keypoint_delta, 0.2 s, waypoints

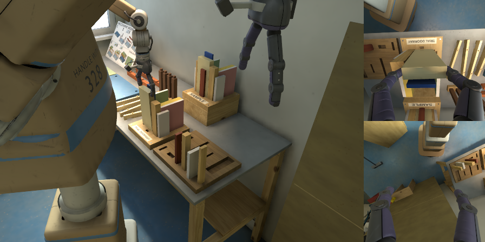R 137 203 455, 0 100 0, -16 0 99, 126, tips 0 -74 146, 0 74 147. L -154 565 1119, 3 100 0, -61 2 79, 82, tips 0 50 146, 0 -49 146. Base. Camera 779, 1 55 84, 100 -1 0

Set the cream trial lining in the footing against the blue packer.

R500500500 L507504496502497491484502515t500463493i500550487 B500500500
